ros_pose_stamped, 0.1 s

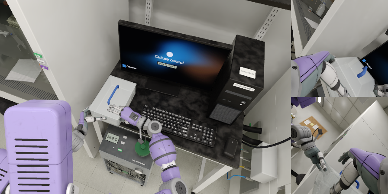R 530 35 101, 18 80 -57, 0 58 82, 81, tips 14 -3 124, 24 93 126, 6 93 125, -10 40 66. L 526 140 65, 83 -49 -27, -47 -87 15, 96, tips 15 12 123, 21 -109 123, 4 -110 124, -13 -108 121. Camera 71 -250 1016, 55 16 -82, 35 -94 5
right_pose: {position: {x: 0.5296, y: 0.0355, z: 0.1013}, orientation: {x: 0.039, y: 0.885, z: 0.457, w: 0.079}}
right_gripper: {position: 0.0808}
right_thumb: {thumb_x: 0.0143, thumb_y: -0.0029, thumb_z: 0.1242}
right_index: {index_x: 0.0238, index_y: 0.0928, index_z: 0.1256}
right_middle: {middle_x: 0.0059, middle_y: 0.0931, middle_z: 0.1253}
right_ring: {ring_x: -0.0099, ring_y: 0.0403, ring_z: 0.0662}
left_pose: {position: {x: 0.5260, y: 0.1396, z: 0.0647}, orientation: {x: 0.782, y: -0.150, z: 0.568, w: 0.207}}
left_gripper: {position: 0.0960}
left_thumb: {thumb_x: 0.0149, thumb_y: 0.0124, thumb_z: 0.1230}
left_index: {index_x: 0.0211, index_y: -0.1092, index_z: 0.1229}
left_middle: {middle_x: 0.0040, middle_y: -0.1101, middle_z: 0.1244}
left_ring: {ring_x: -0.0126, ring_y: -0.1085, ring_z: 0.1211}

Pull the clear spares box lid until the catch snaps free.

right_pose: {position: {x: 0.5268, y: 0.0398, z: 0.1004}, orientation: {x: 0.039, y: 0.884, z: 0.460, w: 0.078}}
right_gripper: {position: 0.0667}
right_thumb: {thumb_x: 0.0151, thumb_y: 0.0004, thumb_z: 0.1248}
right_index: {index_x: 0.0237, index_y: 0.0930, index_z: 0.1256}
right_middle: {middle_x: 0.0059, middle_y: 0.0932, middle_z: 0.1253}
right_ring: {ring_x: -0.0099, ring_y: 0.0403, ring_z: 0.0663}
left_pose: {position: {x: 0.5267, y: 0.1325, z: 0.0637}, orientation: {x: 0.784, y: -0.143, z: 0.570, w: 0.202}}
left_gripper: {position: 0.0928}
left_thumb: {thumb_x: 0.0150, thumb_y: 0.0120, thumb_z: 0.1231}
left_index: {index_x: 0.0211, index_y: -0.1056, index_z: 0.1242}
left_middle: {middle_x: 0.0040, middle_y: -0.1051, middle_z: 0.1254}
left_ring: {ring_x: -0.0126, ring_y: -0.1069, ring_z: 0.1215}
